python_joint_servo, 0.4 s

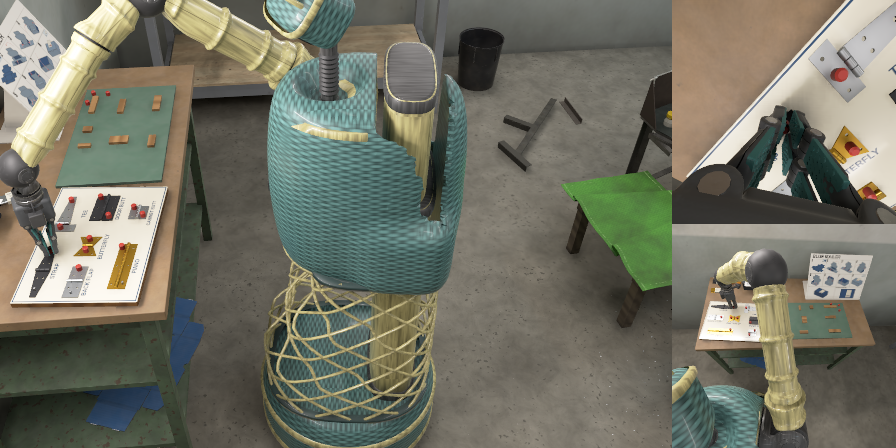R joints 133 -11 34 89 -24 -49 107, 728 171 46, -1 0 -100, -86 -52 1, 8. Torso joints 500. Base. Camera -41 1354 1208, 4 -74 -67, -100 -5 0
arm.servo_j([2.321, -0.192, 0.597, 1.546, -0.413, -0.854, 1.862])
arm.gripper.move(0.008)
torso.move(0.500)
base.move(0.000, 0.000, 0.000)

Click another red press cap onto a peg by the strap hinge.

arm.servo_j([2.321, -0.190, 0.598, 1.543, -0.412, -0.859, 1.860])
arm.gripper.move(0.020)
